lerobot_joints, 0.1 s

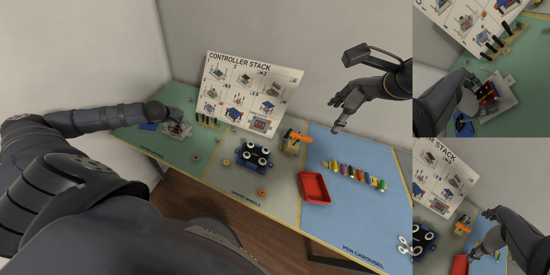R joints 84 42 -58 115 -118 103 -119, 524 -158 1093, 0 0 -100, 100 0 0, 96, tips 15 -12 123, 21 106 124, 4 106 125, -13 107 122, -28 104 102. L joints 17 77 -34 128 33 -67 49, 452 369 855, 1 22 -98, -100 0 -1, 36, tips 15 -11 124, 15 -79 126, 6 -45 63, -10 -43 56, -22 -42 51. Torso joints 659. Head 27 53. Camera 116 34 1361, 53 27 -80, 45 -89 0
{"right_j1.pos": 84.2, "right_j2.pos": 41.7, "right_j3.pos": -57.9, "right_j4.pos": 115.4, "right_j5.pos": -117.9, "right_j6.pos": 103.0, "right_j7.pos": -118.5, "right_grip.pos": 100, "right_thumb_x.pos": 14.9, "right_thumb_y.pos": -12.0, "right_thumb_z.pos": 123.1, "right_index_x.pos": 21.1, "right_index_y.pos": 105.6, "right_index_z.pos": 124.2, "right_middle_x.pos": 3.9, "right_middle_y.pos": 106.3, "right_middle_z.pos": 125.3, "right_ring_x.pos": -12.5, "right_ring_y.pos": 106.7, "right_ring_z.pos": 121.6, "right_little_x.pos": -28.2, "right_little_y.pos": 104.3, "right_little_z.pos": 102.2, "left_j1.pos": 16.8, "left_j2.pos": 76.8, "left_j3.pos": -34.0, "left_j4.pos": 127.6, "left_j5.pos": 33.1, "left_j6.pos": -67.3, "left_j7.pos": 49.2, "left_grip.pos": 38, "left_thumb_x.pos": 15.1, "left_thumb_y.pos": -10.6, "left_thumb_z.pos": 124.4, "left_index_x.pos": 15.1, "left_index_y.pos": -78.8, "left_index_z.pos": 125.7, "left_middle_x.pos": 6.1, "left_middle_y.pos": -44.6, "left_middle_z.pos": 62.6, "left_ring_x.pos": -10.1, "left_ring_y.pos": -43.2, "left_ring_z.pos": 55.9, "left_little_x.pos": -22.0, "left_little_y.pos": -41.9, "left_little_z.pos": 51.1, "t1.pos": 658.7, "pan.pos": 27.0, "tilt.pos": 53.3}

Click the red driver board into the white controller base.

{"right_j1.pos": 84.2, "right_j2.pos": 41.7, "right_j3.pos": -57.8, "right_j4.pos": 115.4, "right_j5.pos": -117.9, "right_j6.pos": 103.0, "right_j7.pos": -118.5, "right_grip.pos": 100, "right_thumb_x.pos": 14.9, "right_thumb_y.pos": -12.0, "right_thumb_z.pos": 123.1, "right_index_x.pos": 21.1, "right_index_y.pos": 105.6, "right_index_z.pos": 124.3, "right_middle_x.pos": 3.9, "right_middle_y.pos": 106.3, "right_middle_z.pos": 125.3, "right_ring_x.pos": -12.6, "right_ring_y.pos": 106.7, "right_ring_z.pos": 121.6, "right_little_x.pos": -28.2, "right_little_y.pos": 104.3, "right_little_z.pos": 102.2, "left_j1.pos": 17.1, "left_j2.pos": 78.0, "left_j3.pos": -33.1, "left_j4.pos": 127.9, "left_j5.pos": 35.4, "left_j6.pos": -66.5, "left_j7.pos": 49.2, "left_grip.pos": 44, "left_thumb_x.pos": 15.1, "left_thumb_y.pos": -5.6, "left_thumb_z.pos": 124.4, "left_index_x.pos": 15.1, "left_index_y.pos": -85.8, "left_index_z.pos": 125.7, "left_middle_x.pos": 6.1, "left_middle_y.pos": -43.6, "left_middle_z.pos": 65.6, "left_ring_x.pos": -10.1, "left_ring_y.pos": -42.2, "left_ring_z.pos": 58.0, "left_little_x.pos": -22.0, "left_little_y.pos": -40.9, "left_little_z.pos": 52.1, "t1.pos": 658.7, "pan.pos": 26.9, "tilt.pos": 53.3}
